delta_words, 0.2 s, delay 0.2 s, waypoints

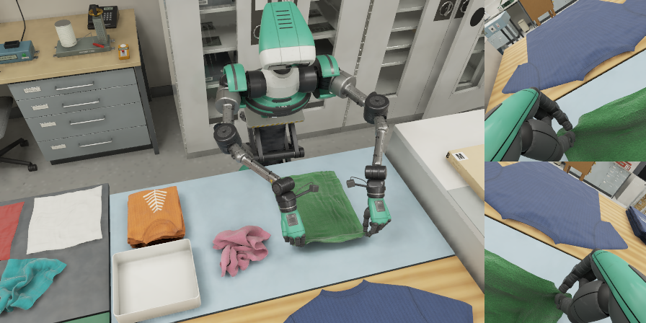R 198 1209 786, 19 98 -2, 13 -5 -99, 0, tips 16 40 123, 16 55 124, 6 45 63, -10 43 56, -22 42 51. L 445 1210 831, -15 98 -8, -24 5 97, 0, tips 16 -41 122, 18 -56 124, 7 -45 63, -10 -43 56, -22 -41 51. Base. Camera 2077, 0 71 70, 100 1 0

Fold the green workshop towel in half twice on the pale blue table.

R left 5 up 33 away 27 tipaway 0 open 1t501515493i503483492m500500500r499500500l501500501 L left 6 up 32 away 27 tipaway 2 ccw 1 tipright 1t501486494i501516493m500500501r500501501l500500500 B500500500
